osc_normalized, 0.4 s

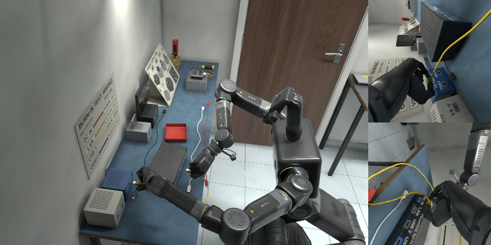R 501 102 105, 72 -5 -69, 7 100 0, 4, tips 18 33 107, 18 58 109, 6 45 62, -10 43 56, -22 42 51. L 717 213 109, 72 -4 -69, 4 100 -1, 4, tips 17 -33 106, 18 -59 108, 6 -45 62, -10 -44 55, -22 -42 50. Base. Camera 415 1005 1112, 11 -78 -62, -99 -15 2

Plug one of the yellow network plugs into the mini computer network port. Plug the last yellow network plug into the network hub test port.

[0.000, 0.000, 0.000, 0.000, 0.000, 0.000, 1.00, 0.000, 0.000, 0.000, 0.000, 0.000, 0.000, 0.000, 0.000, 0.000, 0.000, 0.000, 0.000, 0.000, 0.000, 0.000, 0.034, -0.017, -0.282, 0.007, 0.009, -0.013, 1.00, 0.000, 0.000, 0.000, 0.000, 0.000, 0.000, 0.000, 0.000, 0.000, 0.000, 0.000, 0.000, 0.000, 0.000, 0.000, 0.000, 0.000, 0.000]
